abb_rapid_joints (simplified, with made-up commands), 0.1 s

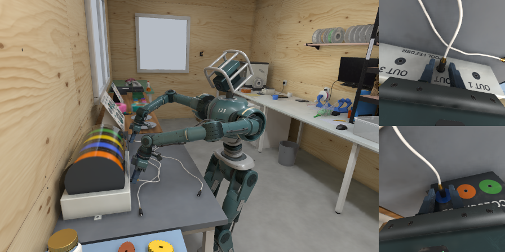R joints 107 72 -120 101 -104 61 -131, 503 -422 58, 35 -9 -93, 26 96 0, 33. L joints 98 15 -114 66 -87 56 -143, 638 75 60, 36 -10 -93, 27 96 0, 33. Torso joints 441. Base. Camera 915 1056 664, -48 -82 -31, -87 50 3
T_ROB_R: MoveAbsJ [107.3,71.9,-119.8,100.9,-103.6,60.7,-131.3], v10, fine, tool0;
T_ROB_R: g_MoveTo 33.4;
T_ROB_L: MoveAbsJ [97.8,15.4,-113.7,66.2,-87.3,55.7,-142.7], v10, fine, tool0;
T_ROB_L: g_MoveTo 33.3;
Set_torso [440.6];
Set_base [0.0,0.0,0.0];

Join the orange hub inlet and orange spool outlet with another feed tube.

T_ROB_R: MoveAbsJ [107.7,72.2,-119.6,101.4,-103.6,61.2,-131.3], v20, fine, tool0;
T_ROB_L: MoveAbsJ [98.4,16.1,-113.7,67.4,-87.4,55.9,-142.2], v50, fine, tool0;
Set_base [0.1,0.0,0.0];
